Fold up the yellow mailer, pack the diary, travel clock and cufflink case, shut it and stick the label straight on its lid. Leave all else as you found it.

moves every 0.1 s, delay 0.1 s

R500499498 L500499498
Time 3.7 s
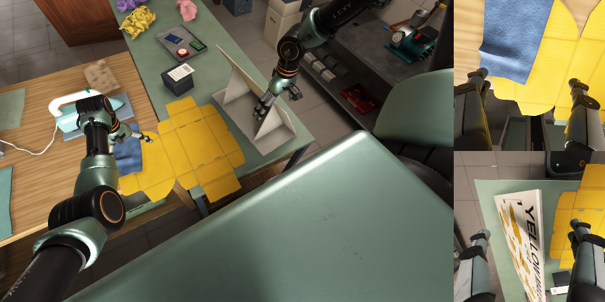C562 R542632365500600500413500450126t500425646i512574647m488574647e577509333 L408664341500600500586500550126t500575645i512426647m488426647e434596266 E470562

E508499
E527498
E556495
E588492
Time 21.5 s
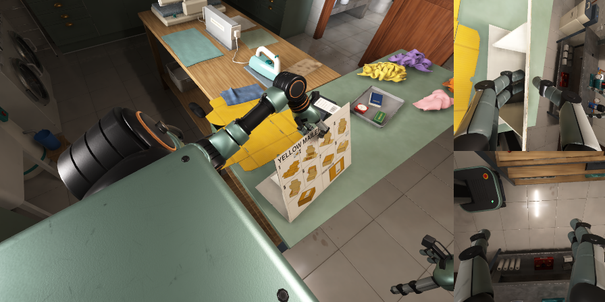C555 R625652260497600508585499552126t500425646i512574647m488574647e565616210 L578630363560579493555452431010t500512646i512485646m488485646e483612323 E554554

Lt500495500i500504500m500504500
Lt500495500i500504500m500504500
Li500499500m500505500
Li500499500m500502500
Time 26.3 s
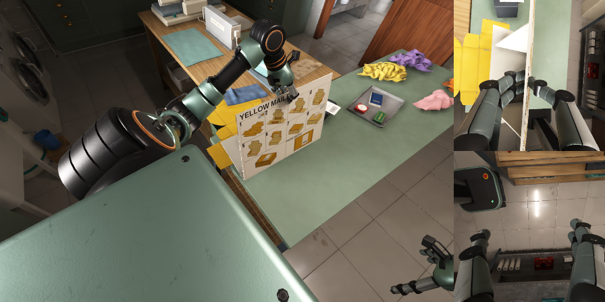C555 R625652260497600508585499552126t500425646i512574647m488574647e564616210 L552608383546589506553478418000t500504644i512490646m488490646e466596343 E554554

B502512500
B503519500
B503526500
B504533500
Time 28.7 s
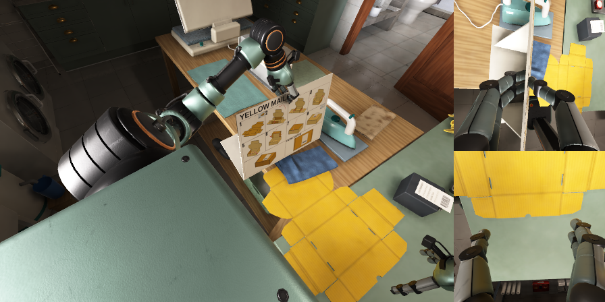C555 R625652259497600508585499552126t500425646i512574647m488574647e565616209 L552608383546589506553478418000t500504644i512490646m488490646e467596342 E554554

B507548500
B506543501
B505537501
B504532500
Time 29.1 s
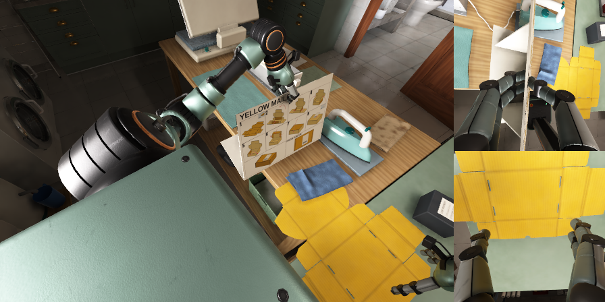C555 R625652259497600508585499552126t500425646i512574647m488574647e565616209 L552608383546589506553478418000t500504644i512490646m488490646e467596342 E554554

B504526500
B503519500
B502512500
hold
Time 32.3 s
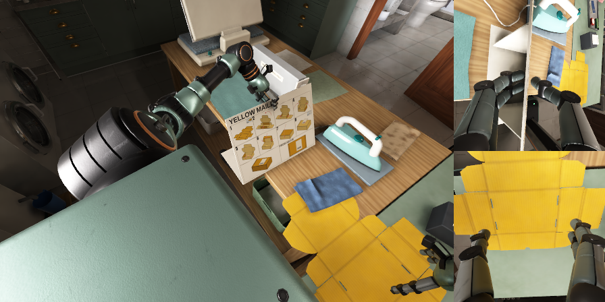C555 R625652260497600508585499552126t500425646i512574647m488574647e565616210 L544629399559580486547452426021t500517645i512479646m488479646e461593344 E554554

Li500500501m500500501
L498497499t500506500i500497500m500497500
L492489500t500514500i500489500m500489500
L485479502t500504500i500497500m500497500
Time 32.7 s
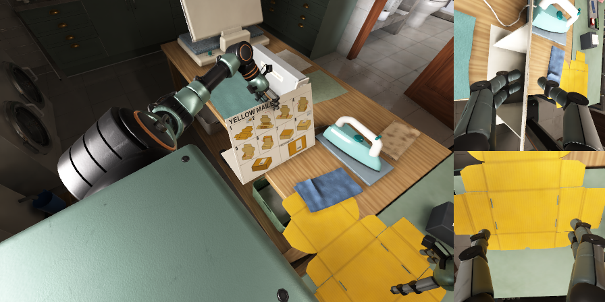C555 R625652260497600508585499552126t500425646i512574647m488574647e565616210 L543628399559580486547452426034t500526645i512475646m488475647e459592345 E554554

L476467504t500509500i500491500m500491500
L473460503501502500500t500513500i500486500m500486500
L491467491506508502500t500522500i500478500m500478500
L517483475512516504500t500526500i500473500m500473500
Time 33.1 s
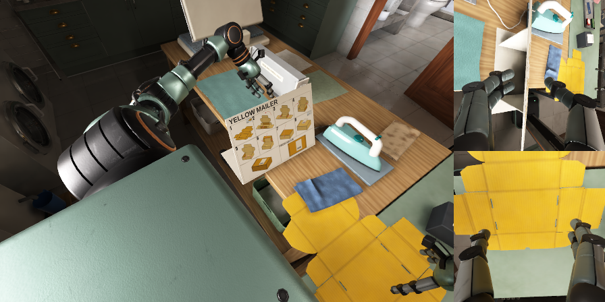C555 R625652260497600508585498552126t500425646i512574647m488574647e566616210 L535614400557581486544456422063t500541646i512461647m488461647e452585348 E554554

L535494464516522505500t500528500i500474500m500474500
L541501459518526506500t500526499i500473499m500474499
L540512460518528506500t500518499i500482499m500482499
L537522463517528507500t500508499
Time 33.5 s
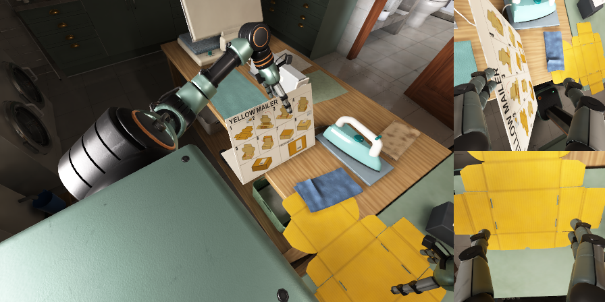C555 R625652260497600508585499552126t500425646i512574647m488574647e565616210 L550616384545589489512482402126t500573645i512428647m488429647e468596343 E554554

L535530466516529507500t500503500
L533535468515530508500
L532537471513530508500
L532539471512531508500
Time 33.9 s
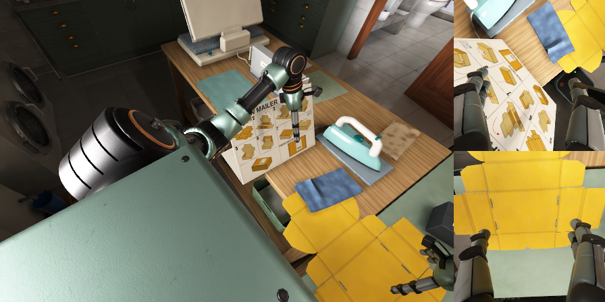C555 R625652260497600508585499552126t500425646i512574647m488574647e565616210 L566631371531595492469502405126t500576645i512426646m488426646e490606329 E554554

L532540471512532509500
L532540472511531509500
L531540472509531509500
L530539473508531509500
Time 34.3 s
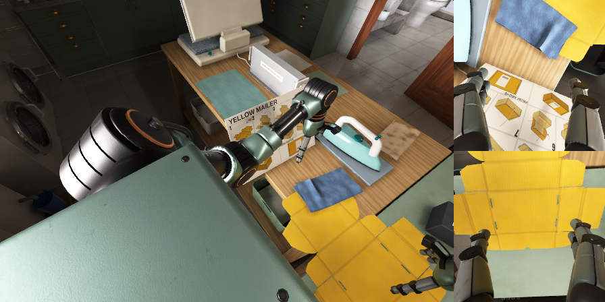C555 R624652260497600508585499552126t500425646i512574647m488574647e564616210 L579650358514599496428507431126t500576645i512426646m488426646e508607314 E554554

L526534477506528508500
L523529480504524506500
L517522485503519505500
L512517488502514504500
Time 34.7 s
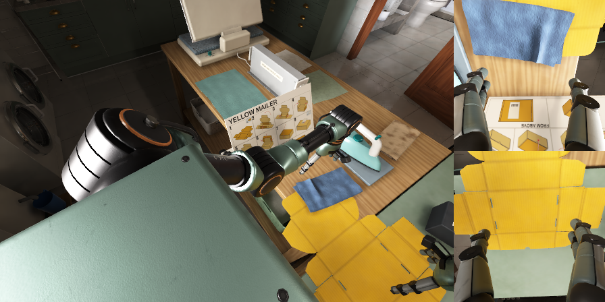C555 R624652260497600508585499552126t500425646i512574647m488574647e564616210 L590663350502600499407502463126t500576645i512426646m488426646e520600308 E554554

L506508494501507502500
L500501498501502500500
hold
hold
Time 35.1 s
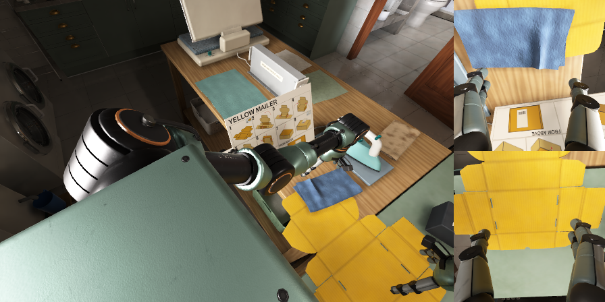C555 R624652260497600508585499552126t500425646i512574647m488574647e564616210 L591666348500600500405500469126t500576645i512426646m488426646e522598308 E554554

hold
hold
L499499500
hold
L498499500
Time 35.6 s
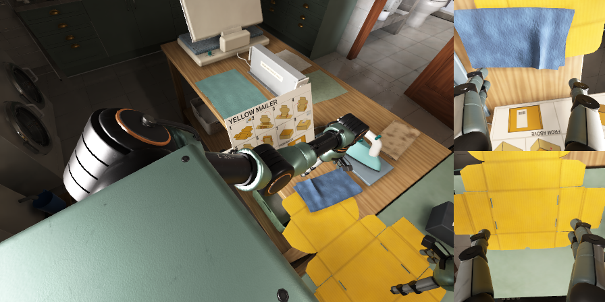C555 R624652260497600508585499552126t500425646i512574647m488574647e564616210 L591666349500600500405500469126t500576645i512426646m488426646e522598308 E554554

L498499500
hold
hold
E492502
E470507
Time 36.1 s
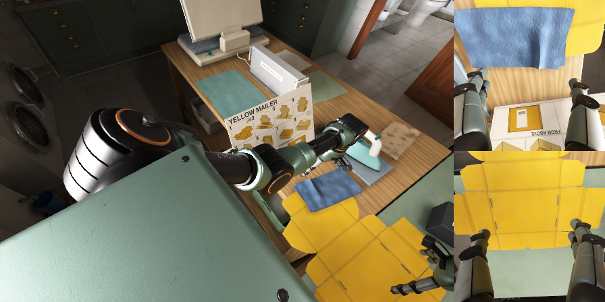C555 R624652260497600508585499553126t500425646i512574647m488574647e564616210 L591666349500600500405501469126t500576645i512426646m488426646e522598308 E554554

E437513
E405520
E378526
E366528
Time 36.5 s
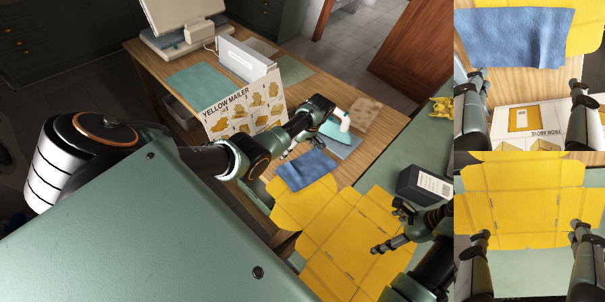C558 R611651295494600507567499574126t500425646i512574647m488574647e567615230 L554664371500600500417501444126t500576645i512426646m488426646e500597312 E538558

E368528
E386524
E416518
hold
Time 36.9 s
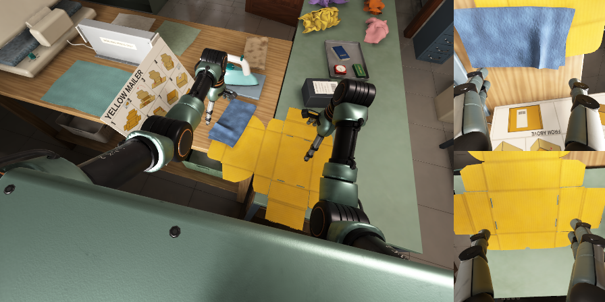C565 R561649346492600503519499598126t500425646i512574647m488574647e558613268 L473662381500600501459501409126t500576645i512426646m488426646e457595303 E507564

hold
hold
hold
hold
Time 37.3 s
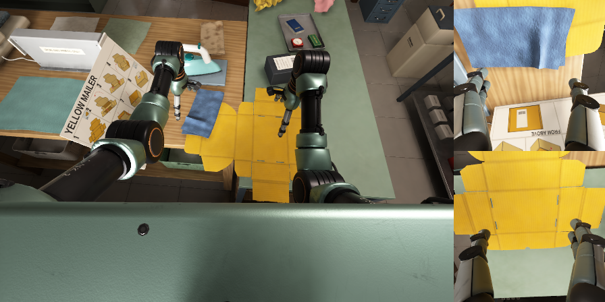C566 R548648353491600502507499600126t500425646i512574647m488574647e553613275 L456662378500600501470501405126t500576645i512426646m488426646e449595298 E500566

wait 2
Rt500499500i500501500m500501500
Rt500494497i500507497m500507497
Rt500484490i500516491m500516491
Rt500477483i500523485m500523485
Rt500478483i500523485m500523485
Rt500486488i500515489m500515489
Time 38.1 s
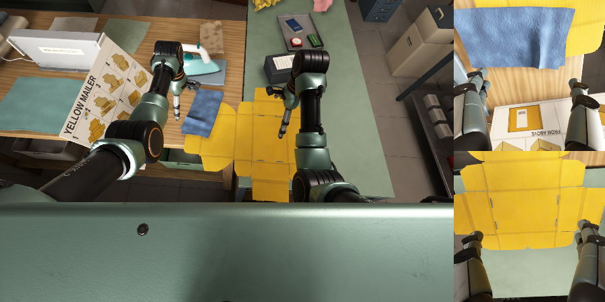C566 R548648353491600502507499600126t500408634i512591637m488591637e553613275 L456662378500600501470501405126t500576645i512426646m488426646e449595298 E500566

Rt500494494
hold
hold
R500500499i500501499m500501499 L500500498
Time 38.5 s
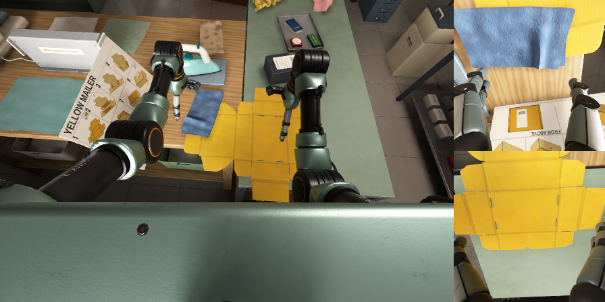C566 R548648353491600502507499600126t500398626i512602629m488602629e553613275 L456662378500600501470501405126t500576645i512426646m488426646e449595298 E500566

R500505499e500505502 L500505498e499504503
R500514499e500514502 L500513499e499512503
R500521499e500520501 L500520499e499517503
R500524499e500521501 L500524499e499518503
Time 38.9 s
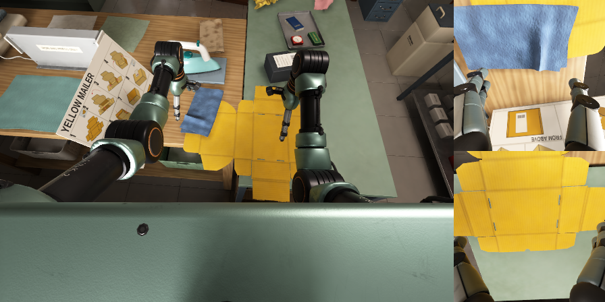C566 R548649353491600502507499600126t500398626i512602629m488602629e553613275 L457663378500600500470500405126t500576645i512426646m488426646e449594299 E500566

R500523499e500520501 L500523499e499517503
R500520498e500520501 L500520498e499518502
R500512499e500518503 L500511498e500519501
L500504498
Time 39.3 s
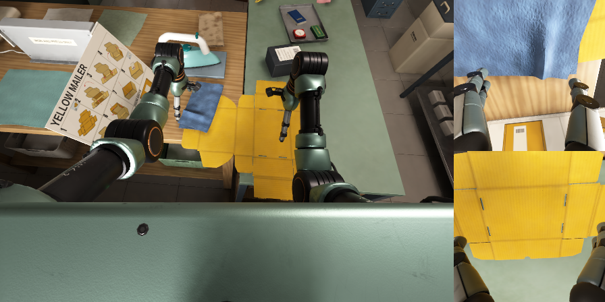C566 R548649353491600502507499600126t500398626i512602629m488602629e553613275 L457663378500600500470500405126t500576645i512426646m488426646e449594298 E500566

hold
hold
hold
hold
R496518491 L501503500500502500500
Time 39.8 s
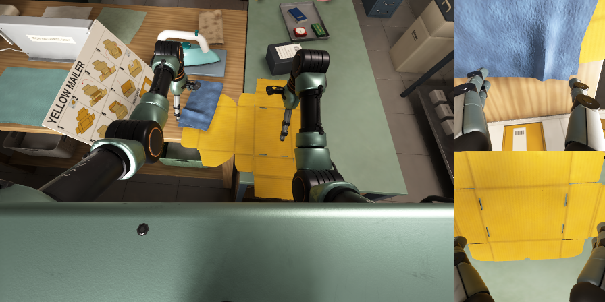C566 R548648353491600502507499600126t500398626i512602629m488602629e553613275 L457662378500600501470501405126t500576645i512426646m488426646e450594298 E500566

R492536483 L503508502500504500500
R491543480 L504510503500505500500
R492539483500501500500 L504508502500505500500
R495534488 L503509500
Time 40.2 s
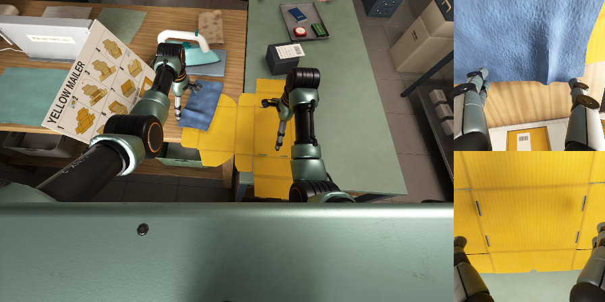C566 R545663347491600502507499600126t500398626i512602629m488602629e550617266 L458666379500600500464500407126t500576645i512426646m488426646e450590302 E500566

R499525495500500500500 L501509499
R500518499 L500506499t500499500
R500513500 L500504497500501500500
R500506500 L499504497
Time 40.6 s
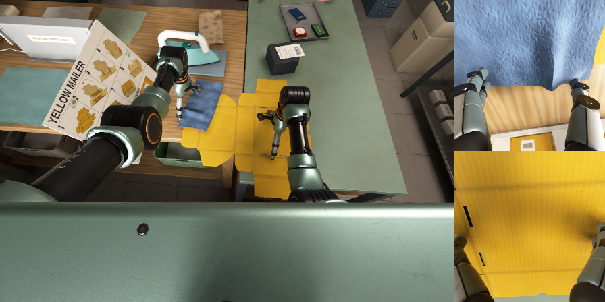C566 R544674346491600502508499600126t500398625i512602629m488603628e550617265 L458668381500600501463501407126t500577645i512426646m488426646e450588304 E500566

R501504499
R507504500499500499500 L500504498499500500500t500497501i500501501
R515504500 Lt500497502m500502501
R525504500499500497500m500499501 Lt500496502
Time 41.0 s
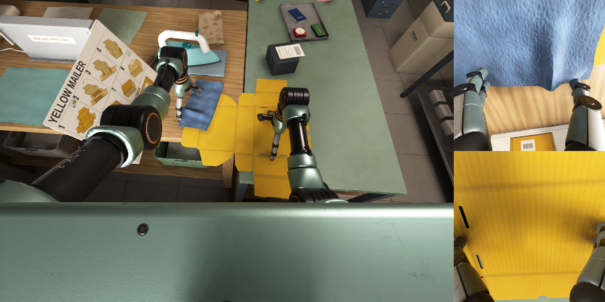C566 R546674346492600502508499600126t500398625i512603628m488603628e553617266 L459668381501600501462501407126t500577644i512425646m488425646e450588305 E500566

R533504499499500496500 Li500502501
R537504499499500496500
R539504499499500496500m500497502 Lt500496502m500502501
R545504499499500496500
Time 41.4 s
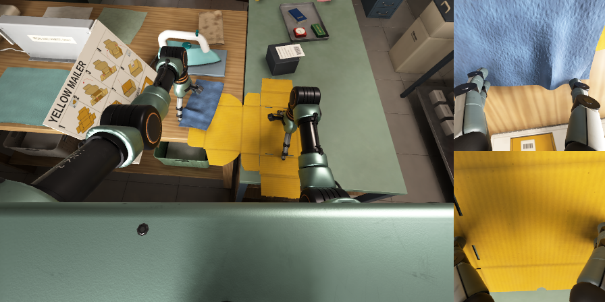C566 R559674347497600501507499600126t500398625i512603628m488604627e562617267 L459668381501600501462501407126t500576645i512426647m488425646e450588305 E500566

R549503498499500496500i500499501m500497502 Lt500495502
R547504498499501495500 Lm500502501
R542504499499501495500
R538503499499500496500i500498502
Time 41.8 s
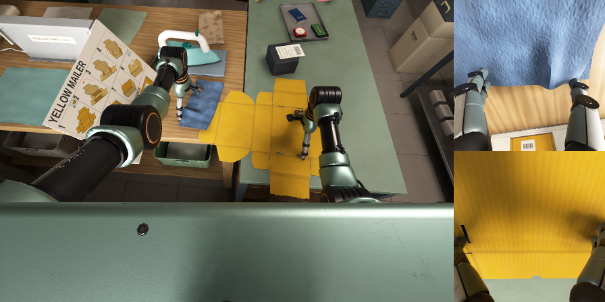C566 R578674347504600501507499600126t500398625i512604628m488602629e573616267 L459668381501600501462501407126t500575646i512426647m488426646e450588305 E500566

R535503499499500496500t500501501
R528503499i500497502
R521503499499500498500 Lm500502501
R511503499m500501500
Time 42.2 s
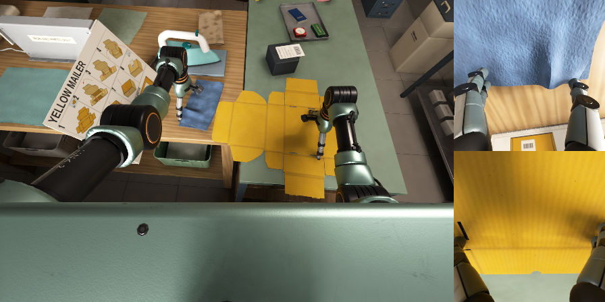C566 R591674347508600501507499600126t500397625i512603628m488601629e580614267 L459668381501600501462501407126t500575646i512426647m488426647e450588305 E500566

Ri500497502
R502504498499501499500 Lm500502501
Rt500502501
Rm500499500 Lt500496501
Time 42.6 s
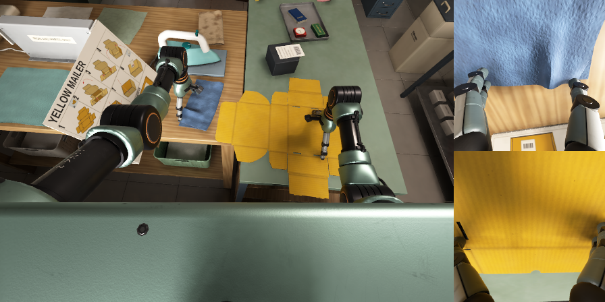C566 R592674347510600501507498600126t500397625i512602629m488603629e580614267 L459668381501600501462501407126t500575646i512426647m488426647e450588305 E500566

R502503498499500500500 L500503497
R502497498m500500499 L500498497
R499491498 L500491497
R482491495500502502500m500501499 L500480497m500502500
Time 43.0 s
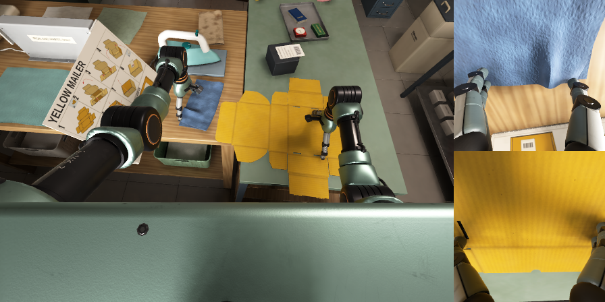C566 R593673346510600500507499600126t500399626i512600630m488601629e581614266 L458667380501600501462501407126t500573646i512426647m488426647e450590302 E500566

R464493491500503503500t500499500i500501499 L499470496t500495500i500505500m500505500
R456495489500503503500i500503498 L497477491500498498500t500490499i500512499m500511499
R457497490500503504500 L495488487500496495500t500490499m500510499
R475503495 L494494484499495494500t500492499i500510499m500510499
